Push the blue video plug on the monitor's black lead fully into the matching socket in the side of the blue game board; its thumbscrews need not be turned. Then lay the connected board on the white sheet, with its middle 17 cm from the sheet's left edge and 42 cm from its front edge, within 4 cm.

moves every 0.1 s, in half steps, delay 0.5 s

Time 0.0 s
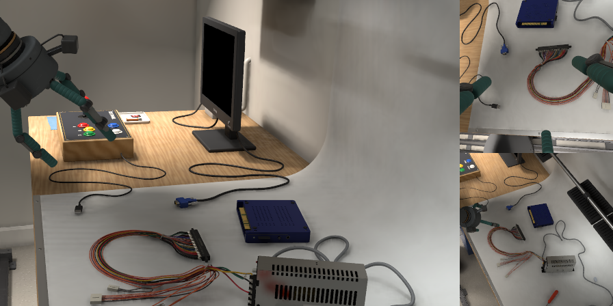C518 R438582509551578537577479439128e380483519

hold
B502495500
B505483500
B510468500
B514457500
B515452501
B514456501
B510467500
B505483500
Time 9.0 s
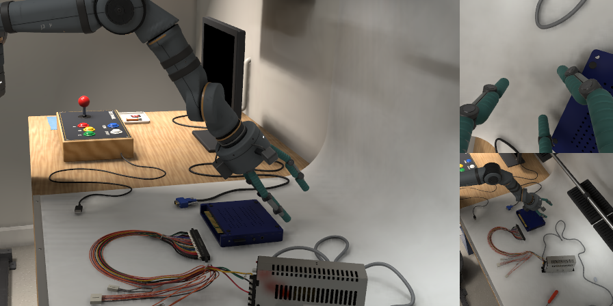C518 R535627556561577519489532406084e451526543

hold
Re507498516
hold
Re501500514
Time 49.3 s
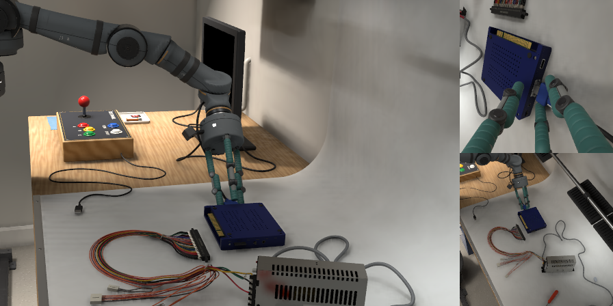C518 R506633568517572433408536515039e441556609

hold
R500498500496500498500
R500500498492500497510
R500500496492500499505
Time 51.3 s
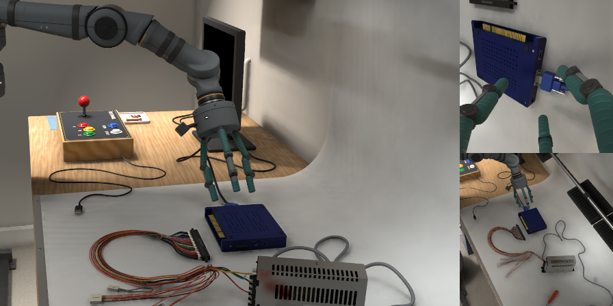C518 R508627570532586462417545532085e430542602

R506500506527500486500
R502502504516500493500
hold
R500502502
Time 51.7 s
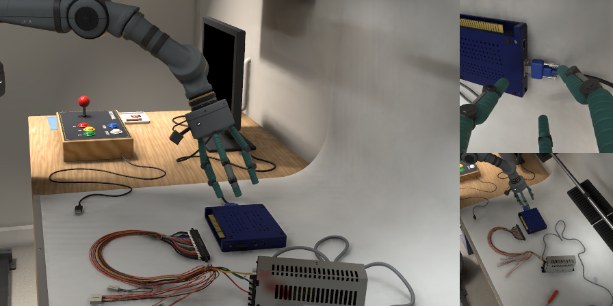C518 R509627573544589486423545545085e424537592

hold
R498502498500500500495
R494508496498498500500
R490516497496496498500
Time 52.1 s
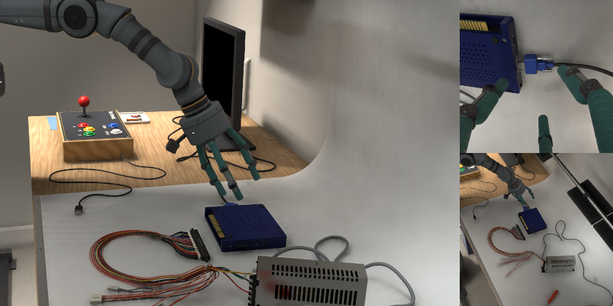C518 R509627573549587497426544551085e422537588

R492518497
R496516498
R500516498502500500500
R500516502504500502500
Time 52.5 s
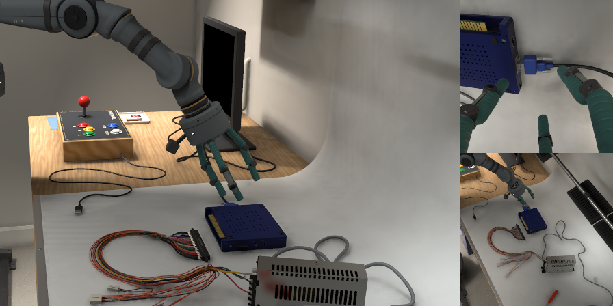C518 R509628573549587496426544550080e421537588

hold
hold
R498516506
hold
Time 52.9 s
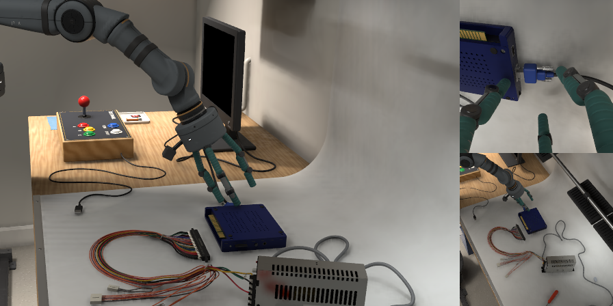C518 R508631572550586496426546549081e420539588

R498516506504500504495
R498518506
R498522506506500504500
R498524506
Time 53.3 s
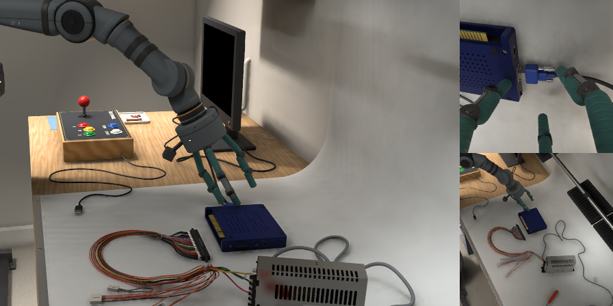C518 R508631572550586496426546549080e421539588

R498526506508500503494
R498524504510500505500
R498524504512500507500
R498524504515500509500
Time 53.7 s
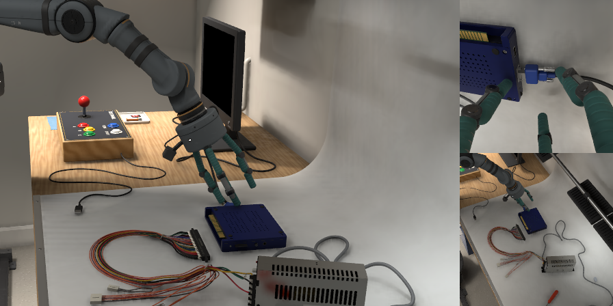C518 R508631572550586495426546549078e421539588

R498524506514500507500
R499524508512500505500
hold
hold
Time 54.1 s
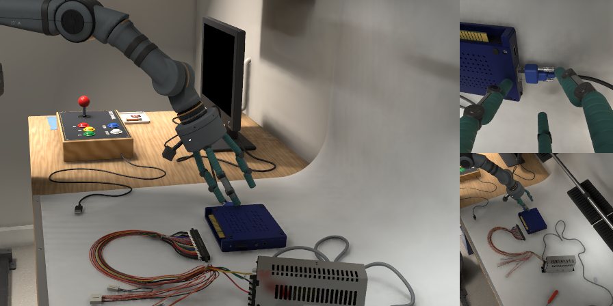C518 R508630571549587497425544550074e422539587

R497524514
R497524514508498503505
R495524516508496503500
R495524516506494504505
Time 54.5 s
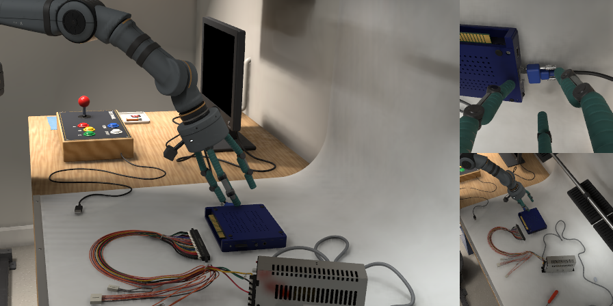C518 R508630570548588500425541552073e423539585

R493524516502492504500
R493526514500492502500
R493526514500494502500
R495524514502496502500
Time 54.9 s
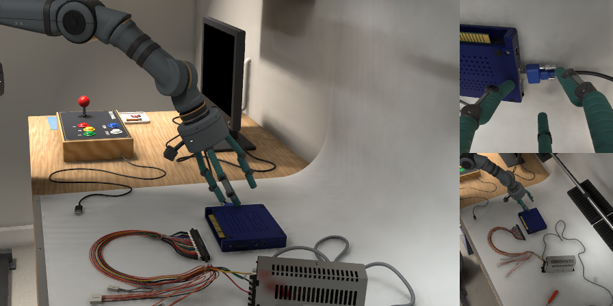C518 R508630571548588501424541551081e423540585

hold
hold
R495522512506498504493
R495522512506498504489
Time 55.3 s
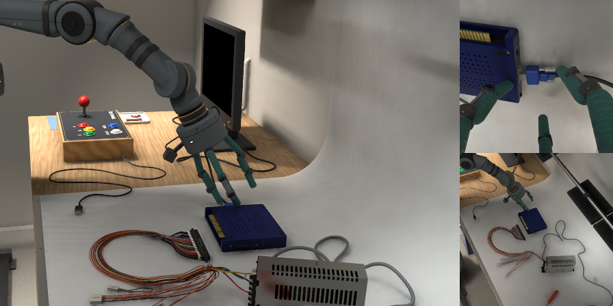C518 R508631571549587499423544546084e422540586

hold
R495524512506500504487
R497528512506502504500
R497530510506504504500
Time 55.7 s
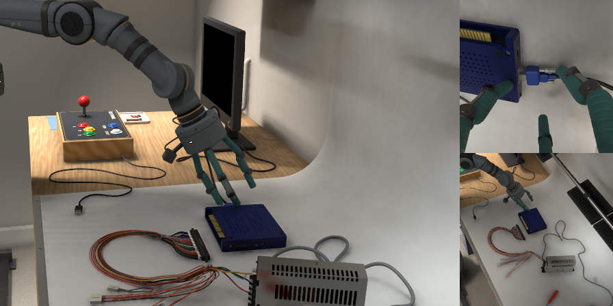C518 R508631571550587499423545545083e421540586

R497530508506502506500
R497530508
hold
hold
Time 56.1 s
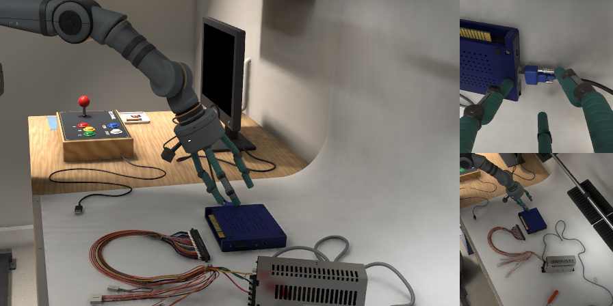C518 R507631572550586497423546545074e420540587

R497530508510504505494
R498532506510506505500
R498534506510508507500
R498534504510508507500
R496536502510506505490
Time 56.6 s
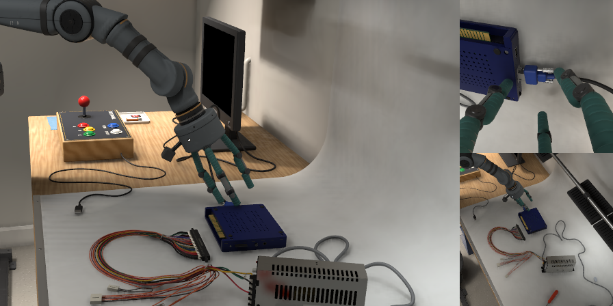C518 R507631572550586496424547545073e420539587

hold
R494536498508502505500
hold
R496536496
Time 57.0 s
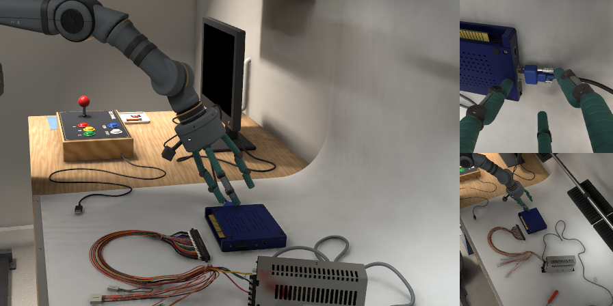C518 R508630572549587495426545549072e422539588

R496536494
hold
hold
hold
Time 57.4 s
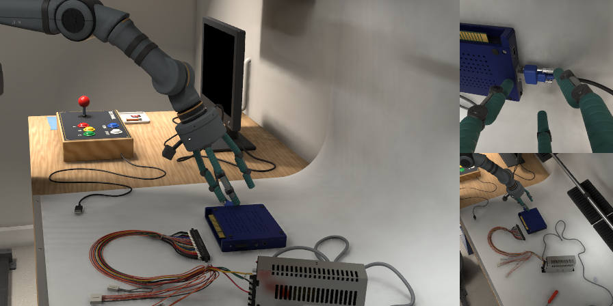C518 R508630572549587495426545550071e422539588

hold
hold
R496536498508500505505
hold
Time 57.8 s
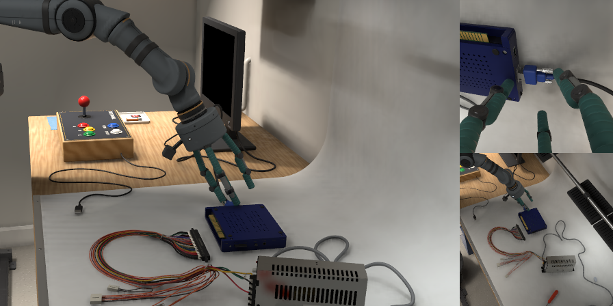C518 R508630571549587495426545550067e422539587

hold
R496538496506502506490
R496538494
R496540496508502507491
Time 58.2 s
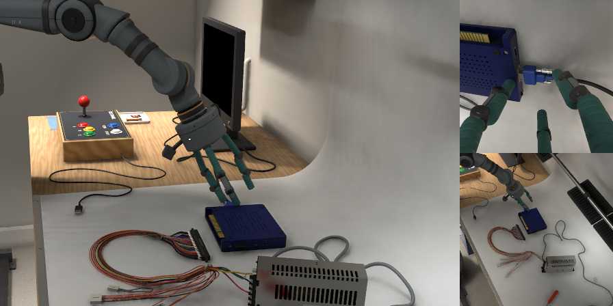C518 R508630571549587495426545550067e422539587

R496540494
R496540494
hold
hold
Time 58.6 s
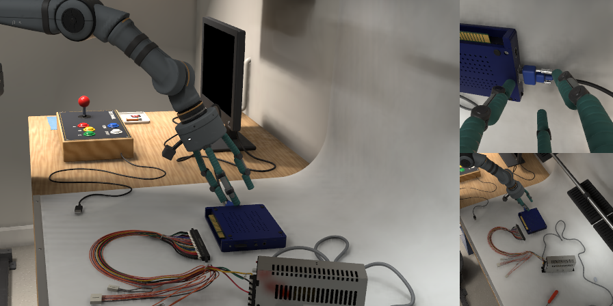C518 R508630571549587495426545550064e422539587

hold
hold
hold
hold
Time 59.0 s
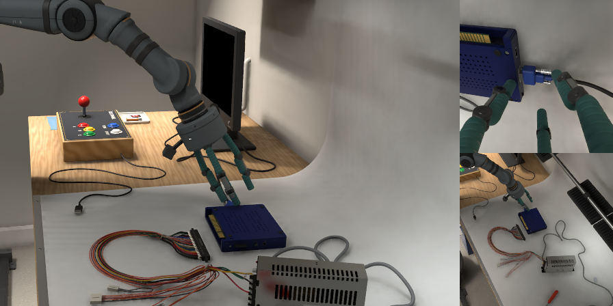C518 R508630571549587496426544551064e422539587

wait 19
R498530496506500504510
R500520500508500503508
R502506502512502505500
R502490504514502505500
R502482500516500505500
R505478486518500505500
R510482463520502505500
R516486443518504503500
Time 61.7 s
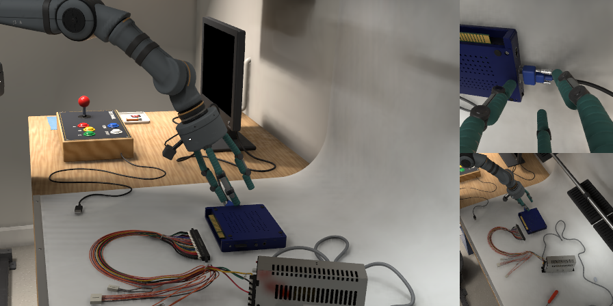C518 R508630570548588497426542552071e423538586

R520492429516506503500
R519498425512506501500
R518506433508506499500
R515514447506506500500
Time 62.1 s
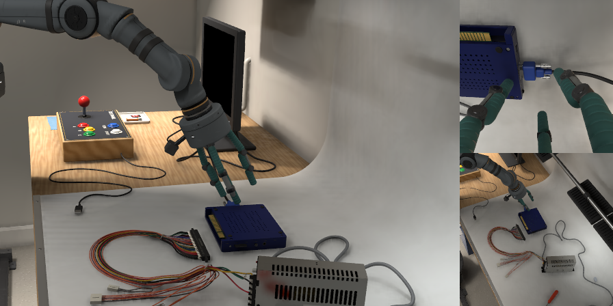C518 R509626569544589507425533557072e426536579

R508520465504504500500
R503522484
R502514496500502500500
hold
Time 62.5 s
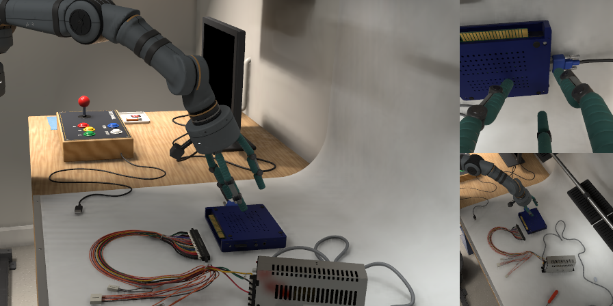C518 R513625552543589515427524564072e432539566

hold
R500514502
R497516516
R492516533
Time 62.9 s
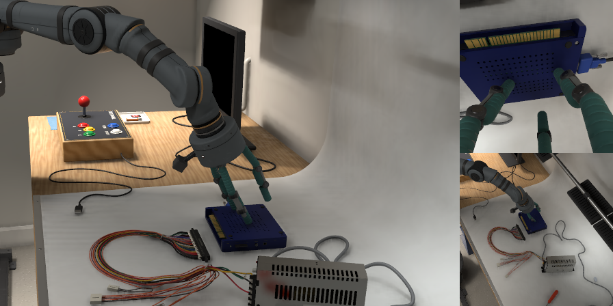C518 R514628547543589516428523566072e435541562

R486518557
R480518571
R479518577
R479518575
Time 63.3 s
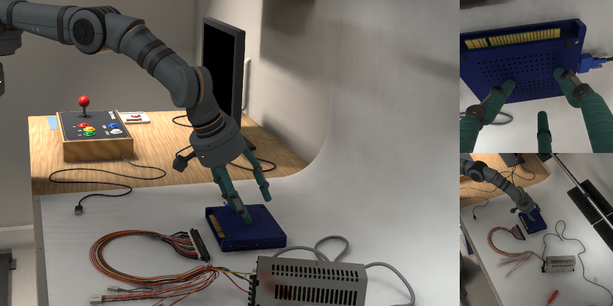C518 R514628547543589516429523566072e434541563

R479520575
R479520573
R480520565
R483520553
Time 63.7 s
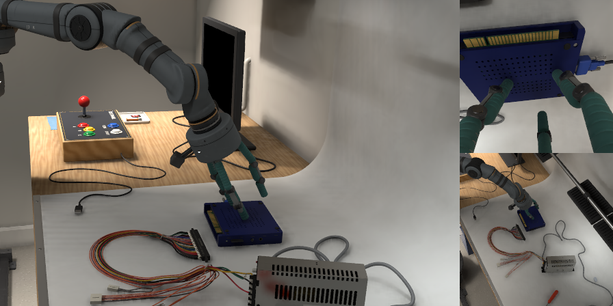C518 R512628557544588514429525566072e430539571

R488520535
hold
hold
hold
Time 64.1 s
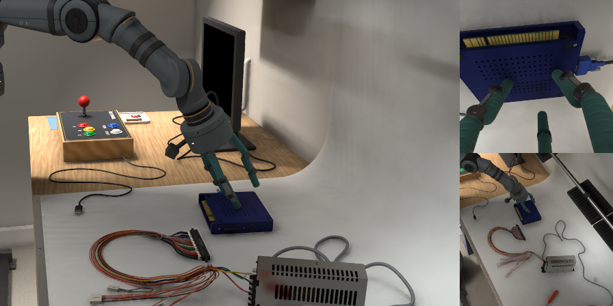C518 R508628570545588514429525566072e425537579

hold
hold
R495516510
R493502510
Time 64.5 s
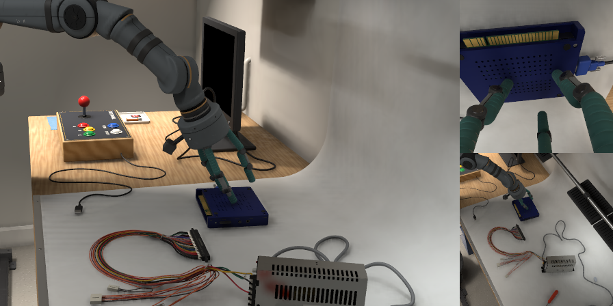C518 R507628575545588514429525566072e425536581

R489480511
R482446505
R474418498500500500540
R460412495500500500540
R450418495500500500540
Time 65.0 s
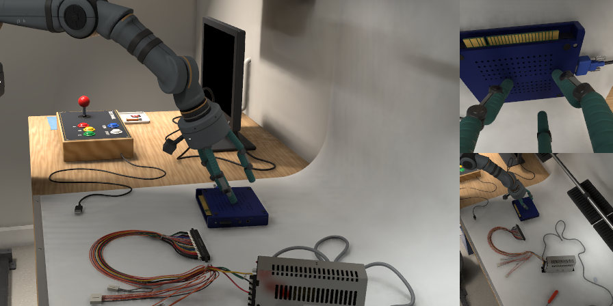C518 R507628575544589514429525566072e424536581

R442422496500500502540
R436426496500500502540
R435428494500500502536e442428502
R438432496e452420503
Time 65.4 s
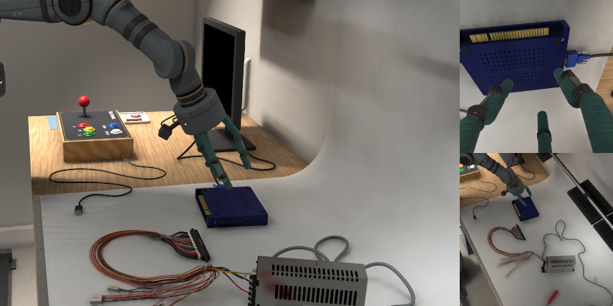C518 R501613575544589515429524566076e417523582

R450446497e466428504
R466464498e480450503
R482482499
hold
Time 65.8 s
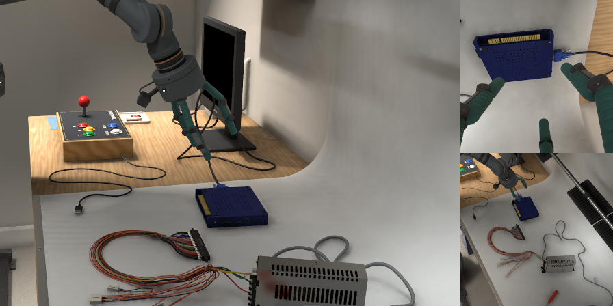C518 R488596574544588515429524567110e404508582

hold
hold
hold
hold
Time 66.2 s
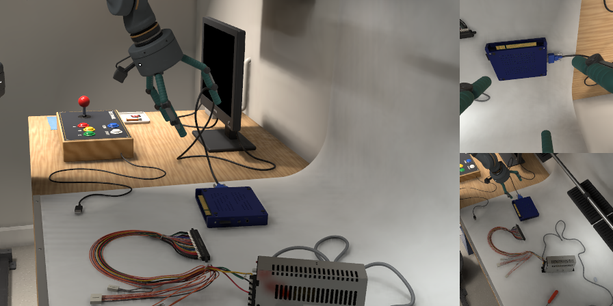C518 R480587574544589515429524567128e398496583

hold
hold
hold
hold
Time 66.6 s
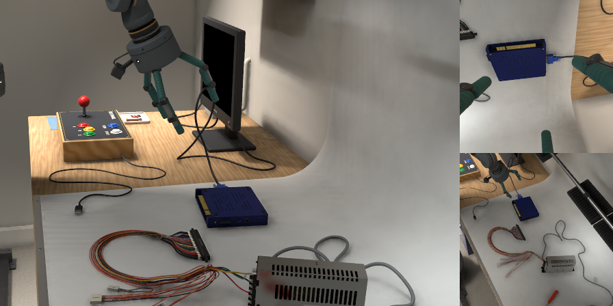C518 R480587574543589515429523566128e398496583

hold
hold
hold
hold
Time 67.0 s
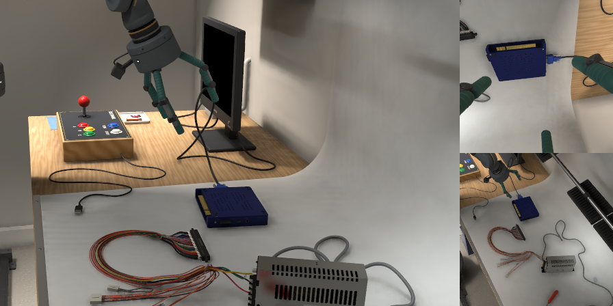C518 R480587574543589515429523566128e398496583

hold
hold
hold
hold
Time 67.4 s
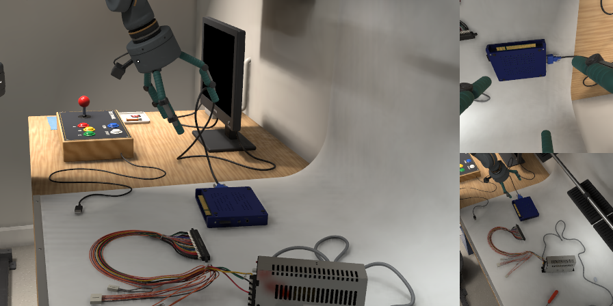C518 R479587574543589515429523566128e398496583

done
